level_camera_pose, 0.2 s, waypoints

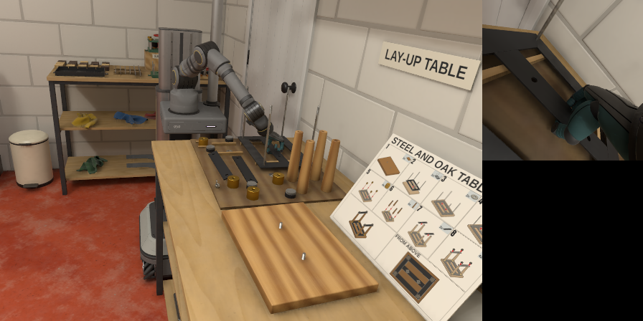R 184 565 1372, 2 100 0, 96 -2 28, 0, tips 16 31 90, 16 46 89, 5 40 54. Base. Camera 571, 4 40 92, 100 -9 0
R546641593502600500596498528000t500500500i500500500m500500500 B500500500

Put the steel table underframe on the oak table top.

R546640593502600506596496528000t502517489i503489493m500498500
